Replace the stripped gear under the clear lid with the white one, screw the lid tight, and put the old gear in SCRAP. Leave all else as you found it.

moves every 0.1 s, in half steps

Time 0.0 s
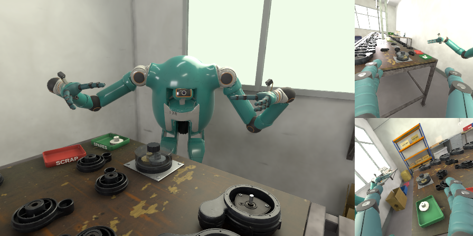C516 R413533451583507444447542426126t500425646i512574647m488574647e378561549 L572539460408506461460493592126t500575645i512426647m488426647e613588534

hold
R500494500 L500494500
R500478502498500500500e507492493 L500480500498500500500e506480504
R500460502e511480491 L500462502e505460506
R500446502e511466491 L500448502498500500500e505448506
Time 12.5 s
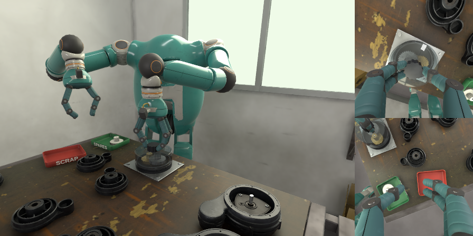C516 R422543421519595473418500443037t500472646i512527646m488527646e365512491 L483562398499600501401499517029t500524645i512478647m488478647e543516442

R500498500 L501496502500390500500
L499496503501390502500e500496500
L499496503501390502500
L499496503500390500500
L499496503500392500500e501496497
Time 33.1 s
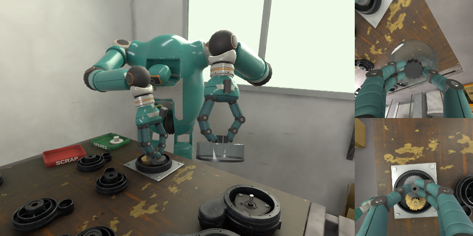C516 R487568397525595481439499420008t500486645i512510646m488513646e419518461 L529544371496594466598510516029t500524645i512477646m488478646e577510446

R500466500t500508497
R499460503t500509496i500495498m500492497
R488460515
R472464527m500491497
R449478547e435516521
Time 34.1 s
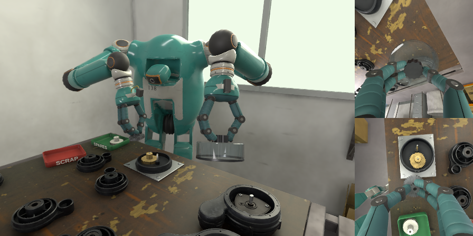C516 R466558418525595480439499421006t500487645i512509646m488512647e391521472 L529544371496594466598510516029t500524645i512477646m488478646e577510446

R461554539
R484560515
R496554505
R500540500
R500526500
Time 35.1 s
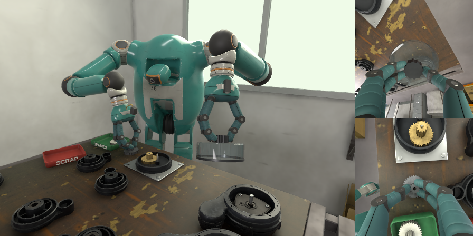C516 R461573424525595480439500420006t500486645i512509646m488511646e386528479 L529544371496594466598510516029t500524645i512477646m488478646e576510446

R500500500
hold
Rt500511495i500495498
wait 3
R500500500
hold
Rt500510496i500496499m500490496
R500502500500502500500t500505498i500498499m500495498
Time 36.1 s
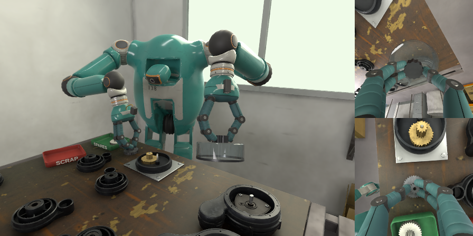C516 R461573424525595481439500420006t500486645i512509646m488511646e386528479 L529544371496594466598510516029t500524645i512477646m488478646e576510446

R498502501500504500500t500499500i500500499m500501500
R498502501t500498500i500501500m500502500
Rt500498500i500503500m500503500
R500494500t500497499i500504500m500504500
R500484500500498500500t500491500i500512500m500510501 Li500521492
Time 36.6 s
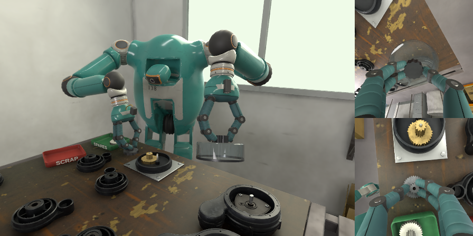C516 R460573424524595480438500422013t500483645i512512646m488514646e386528479 L529544371496594466598510516029t500524645i512477646m488478646e576510446

R505460497t500489500i500516500m500514500
R509438492500498500500i500512500m500510500
R527436471
R550454444
R566476429
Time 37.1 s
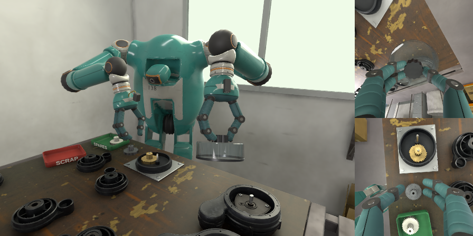C516 R464561419525595480439499421037t500472645i512526646m488526646e392521471 L529544371496594466598510516029t500524645i512477646m488478646e576510446

R568492428499500498500
R557502437
R543510453
R528514470
R512518485
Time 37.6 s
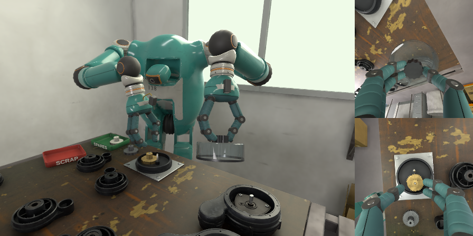C516 R480561403525595481439500421037t500472645i512527646m488526646e409517463 L529544371496594466598510516029t500524645i512477646m488478646e576510446

R502514496
hold
hold
hold
hold
R500510500t500504500i500496500m500496500
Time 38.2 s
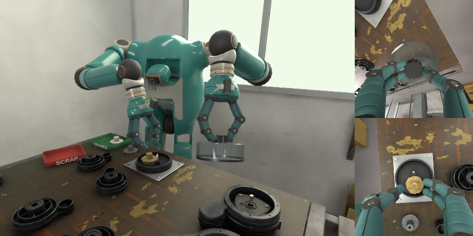C516 R480563402525595480439499421037t500472645i512527646m488526646e409518463 L529544371496594466598510516029t500524645i512477646m488478646e576510446

R500520500
R501530502t500504500i500496500m500496500e503522508
R498532501t500504500i500496500m500496500e504524509
R498526501t500504500i500496500m500496500e502516506
R500514500t500504500i500496500m500496500
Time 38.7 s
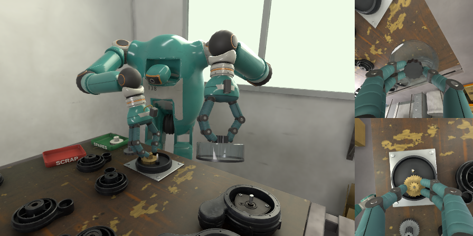C516 R480569402525595480439500421026t500477645i512521646m488521646e410522464 L529544371496594466598510516029t500524645i512477646m488478646e577510446

R501510502t500504500i500496500m500496500
Rt500504500i500496500m500496500
Rt500504500i500496500m500496500
Rt500504500i500496500m500496500
Rt500504500i500496500m500496500
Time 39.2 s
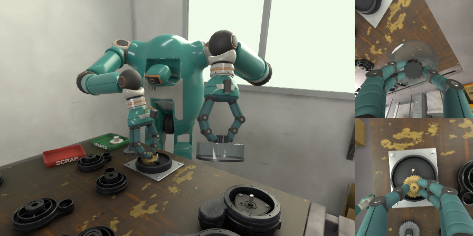C516 R480570402525595480439499421015t500483645i512516646m488516646e410522464 L529544371496594466598510516029t500524645i512477646m488478646e577510446

Rt500499500i500496500
Ri500496500m500496500
Ri500501500
Rm500496501
hold
Rt500501500i500498500m500500499
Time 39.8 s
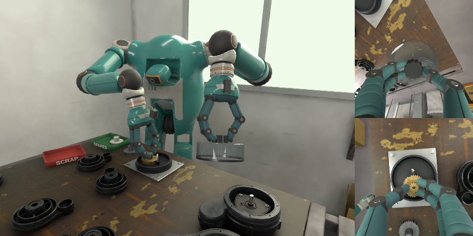C516 R480570402525595480439499421013t500483645i512514646m488511647e410522464 L529544371496594466598510516029t500524645i512477646m488478646e577510446

R503500501t500506498i500495498m500497498
R503492501t500510496i500491497m500494497
R500480500
R500468500t500505498i500494498
R500462500
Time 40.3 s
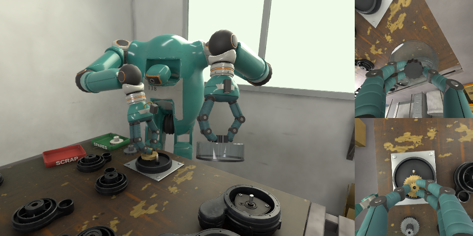C516 R480566402525595480439499421008t500486644i512512646m488510646e409520464 L529544371496594466598510516029t500524645i512477646m488478646e577510446

R499458498
R493456497500502500500
R465466489500510500500 Li500522492m500519494
R437478479500520500500
R414490474500528500500
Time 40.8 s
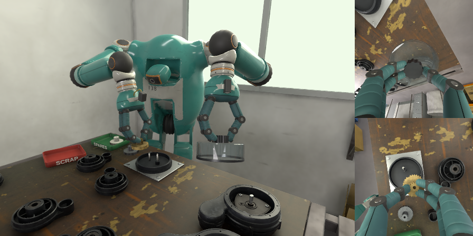C516 R471557399523595477431499427008t500485644i512512646m488510645e405515463 L529544371496594466598510516029t500524645i512477646m488478646e577510446

R408496471500530500500
R403500467500530500500e458502520
R401500469500530500500
R404500469500530500500
R404500469500530500500
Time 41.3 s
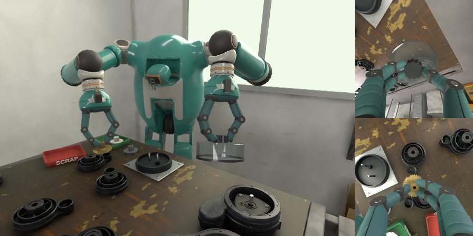C516 R445557390516595472414500450008t500485644i512512646m488510645e394514467 L529544371496594466598510516029t500524645i512477646m488478646e577510446

R402502470500530500500
R404500469500530500500
R404500469498530501500
R406502468498530501500
R415522472500528500500
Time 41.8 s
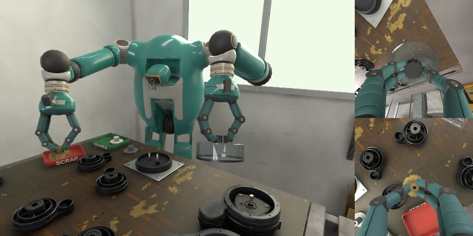C516 R419557382508594468403500476008t500485644i512512646m488510645e387511470 L529544371496594466598510516029t500524645i512477646m488478646e576510446

R430542476500522500500e502514503
R459558488498514501500
R483560496t500506498i500493498
R496548498m500496499
R502536499
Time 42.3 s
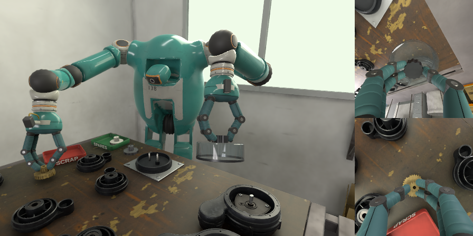C516 R411570379505594467401500484008t500485644i512512646m488510646e388516471 L529544371496594466598510516029t500524645i512477646m488478646e577510446

R503522501
R501514502
hold
R498504501
Rt500507498
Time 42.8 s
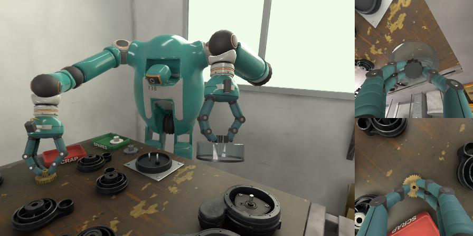C516 R411573379505594467401499484008t500485645i512511646m488510646e389518471 L529544371496594466598510516029t500524645i512477646m488478646e577510446

hold
Rt500506498i500495498
R500502500502502499500t500502499i500498499m500499499
R500502500502504499500t500499500i500501500m500501500
Rt500498500i500502500m500502500
R498498501t500497500i500503500m500504500
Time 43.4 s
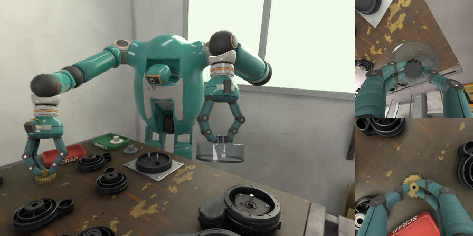C516 R411573379505594468401500485011t500483645i512513646m488510645e389517471 L529544371496594466598510516029t500524645i512477646m488478646e576510446

R498490501500498500500t500496500i500504500m500505501
R500478500500496500500t500489500i500513500m500516501
R502454503t500491500
R508438512500496500500
R520442539500488500500
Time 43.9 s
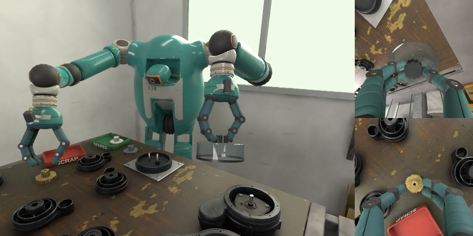C516 R411567380505595468401500484033t500473645i512524646m488524646e386514471 L529544371496594466598510516029t500524645i512477646m488478646e577510446

R532458568500480500500e455506536
R539480587500476500500
R542492592502474499500
R545502595503472501500
R545502595503472501500
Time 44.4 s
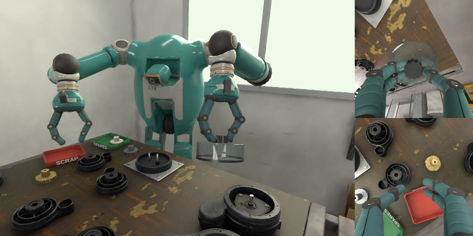C516 R422559403512594469408499462037t500472645i512527646m488527646e374517482 L529544371496594466598510516029t500524645i512477646m488478646e576510446

R545502595503472501500
R545502595502472499500
R545502595502472499500e478514533
R545500592503472501500e485514529
R542502587503474501500e486510523
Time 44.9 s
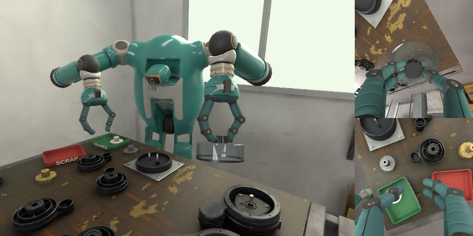C516 R434559429518595474420499439037t500472645i512527646m488527646e368520492 L529544371496594466598510516029t500524645i512477646m488478646e576510446

R536502574502478499500
R527520556502484499500
R518526536500488500500
R507528519
R502520506
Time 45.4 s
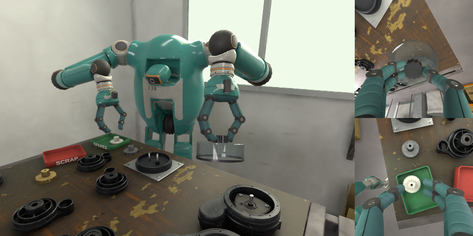C516 R440564442522595477429499429037t500472645i512527646m488527646e366523496 L529544371496594466598510516029t500524645i512477646m488478646e577510446

R500512500
hold
hold
Lt500474489m500520493
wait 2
R504506502500498500500t500504500i500495500m500496500
R509516506
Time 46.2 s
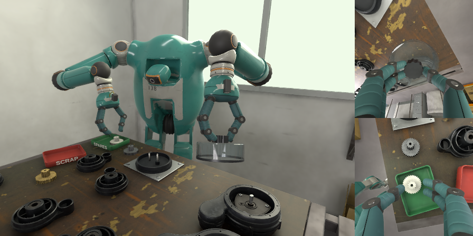C516 R441566442522595477430499429035t500473645i512526646m488526646e366523497 L529544371496594466598510516029t500524645i512477646m488478646e577510446

R509526506500498500500t500504500i500495500m500496500
R505532504500498500500t500504500i500495500m500496500
R501528502t500504500i500495500m500496500
R501518502t500504500i500495500m500496500
Rt500504500i500495500m500496500
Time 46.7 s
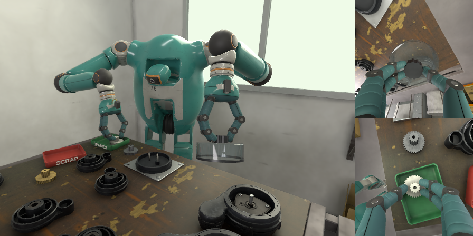C516 R442572443522595478431499428022t500480645i512518646m488520646e367527498 L529544371496594466598510516029t500524645i512477646m488478646e577510446

Rt500504500i500495500m500496500
Rt500504500i500495500m500496500
Rt500504500i500495500m500496500
Rt500504500i500495500m500496500
Rt500499500i500499500m500496500
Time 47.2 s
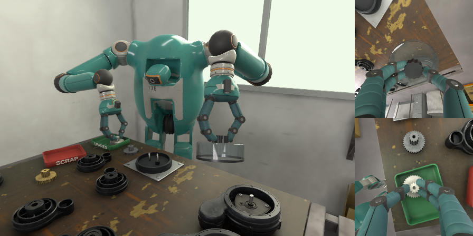C516 R442572443522595478431499428012t500484645i512512647m488515646e367527498 L529544371496594466598510516029t500524645i512477646m488478646e577510446

Ri500500499m500496500
Rm500496500
Rm500496500
Rm500496500
Rt500502500i500499500m500499500
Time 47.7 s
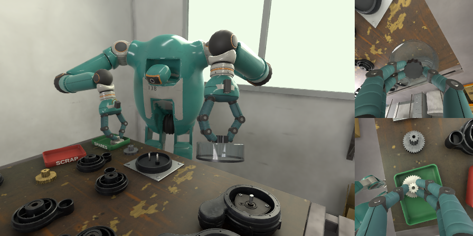C516 R442572443522595478431499428011t500482645i512512646m488510647e367527498 L529544371496594466598510516029t500524645i512477646m488478646e577510446

R500498500t500507498i500496499m500497499
R500490500t500512495i500493497m500494497
R501478497t500512495i500492497m500492496
R502458496t500507497i500495498m500493497
R507442493t500506498
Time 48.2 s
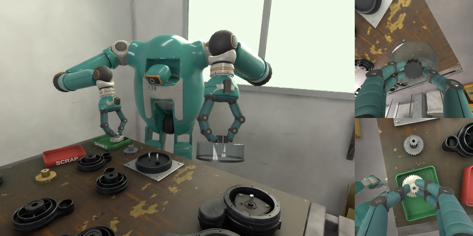C516 R442569443522595478431499428007t500486644i512510646m488510646e367524496 L529544371496594466598510516029t500524645i512477646m488478646e577510446

R526438474502498499500
R547448451502496499500
R560470435500494500500
R566490429500494500500
R569498427500494500500
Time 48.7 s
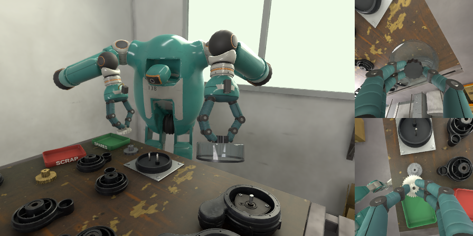C516 R452557432523595479433500426007t500485645i512510646m488510646e379520480 L529544371496594466598510516029t500524645i512477646m488478646e577510446

R569500427500494500500t500508497i500494498m500493497
R569500427t500509497m500492497e581496448
R568500428497496499500t500510496i500493497m500491496
R564500433497494499500
R555502441
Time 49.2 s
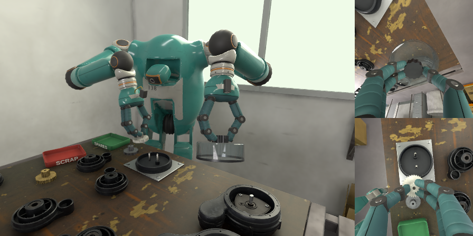C516 R471557412524595480437500422007t500486645i512510645m488509646e400517466 L529544371496594466598510516029t500524645i512477646m488478646e576510446

R545504452499496498500
R532508465
R518512479
R505512492498500501500
R500510500
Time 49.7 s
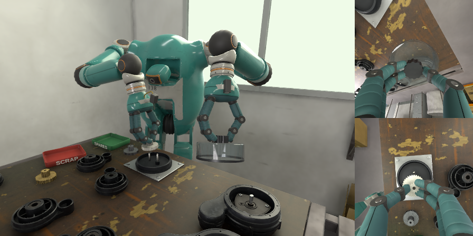C516 R480559402524595481439500421007t500485645i512510645m488509646e410516462 L529544371496594466598510516029t500524645i512477646m488478646e576510446

hold
hold
hold
hold
R500500500501500502500
R502502499500500507500
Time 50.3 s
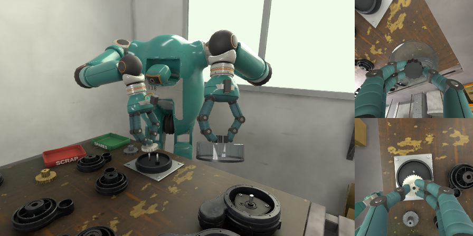C516 R480560402523595481439499421007t500485645i512510645m488509646e410516462 L529544371496594466598510516029t500524645i512477646m488478646e576510446

R502504499499500510500
R501506497500500512500
R501506497501500509500
R503508501
R500510500
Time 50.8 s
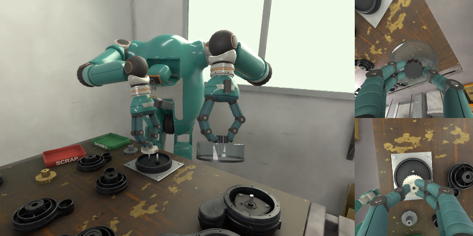C516 R481562402516597481439495421007t500485645i512510645m488509646e413514461 L529544371496594466598510516029t500524645i512477646m488478646e576510446

R500510500
R500510500
R500510500
R498510501
R498510501
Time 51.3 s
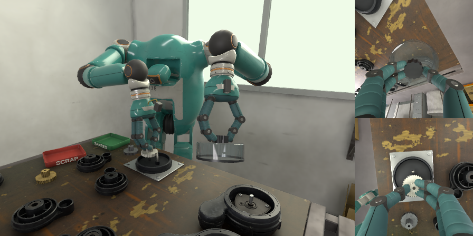C516 R480564402516597481439495421007t500485645i512510645m488509646e413515461 L529544371496594466598510516029t500524645i512477646m488478646e576510446

R500510500
R502510499
R500510500
R500510500
R500510500
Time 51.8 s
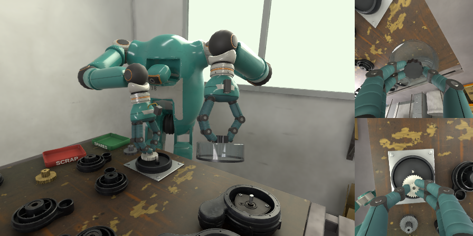C516 R480567402517597481439495421007t500485645i512510645m488509646e413517462 L529544371496594466598510516029t500524645i512477646m488478646e576510446

R500510500
R500510500
R501510502
R501512502
R500512500
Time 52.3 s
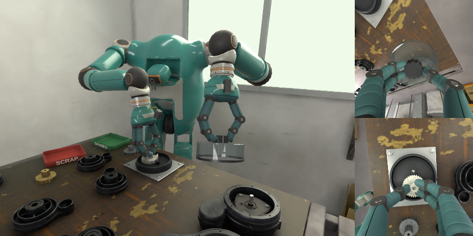C516 R480570402516597481439495421007t500486645i512510645m488509646e413518462 L529544371496594466598510516029t500524645i512477646m488478646e576510446

R500508500
hold
hold
R500502500501502502500t500507497i500495498m500493497
R500502500501504502500t500502499i500498499m500498499
Rt500499500i500501500m500501500
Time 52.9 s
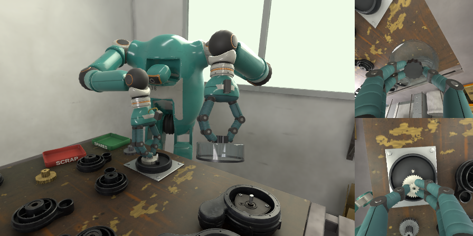C516 R480570402516597481438494422007t500485645i512510645m488510646e414518462 L529544371496594466598510516029t500524645i512477646m488478646e576510446

R500500500t500498500i500502500m500502500
R500490500500498500500t500497500i500503500m500503500
R498476501499496498500t500496500i500504500m500504500
R492452510t500488500i500514500m500515500e483490499
R481440522t500491501i500513501
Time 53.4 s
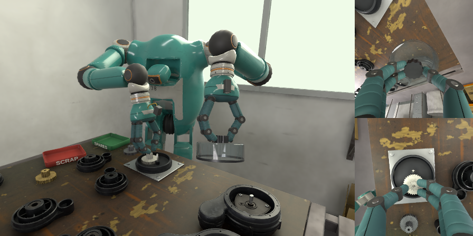C516 R480565403517597481439495421020t500479645i512516645m488516646e412517462 L529544371496594466598510516029t500524645i512477646m488478646e576510446

R457456544500500496500i500510501
R436482567501500490500i500505501
R428498577501500490500t500499500
R434502571499500491500m500501501
R453518552500500493500
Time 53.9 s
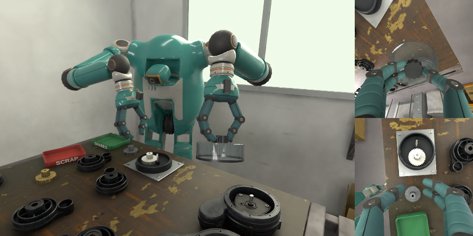C516 R465559419523595479439498421037t500473646i512526647m488527646e390520472 L529544371496594466598510516029t500524645i512477646m488478646e576510446

R470532534
R485530517
R493520504502500499500e498516511
R500512500
hold
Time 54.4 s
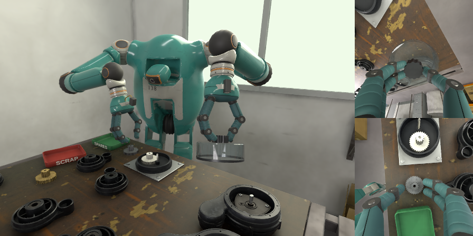C516 R461566424526595481439500421037t500472645i512526647m488527647e385524477 L529544371496594466598510516029t500524645i512477646m488478646e577510446

hold
hold
hold
R498510501t500505500i500495500m500494500
R497520502
R498530504t500505500i500495500m500494500
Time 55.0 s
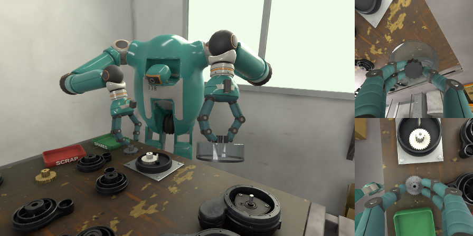C516 R460568424525595481439500421029t500476645i512523647m488522647e385525478 L529544371496594466598510516029t500524645i512477646m488478646e576510446

R498534501t500505500i500495500m500494500
R500528500t500505500i500495500m500494500
R500518500t500505500i500495500m500494500
Rt500505500i500495500m500494500
Rt500505500i500495500m500499500 Li500522491m500521492
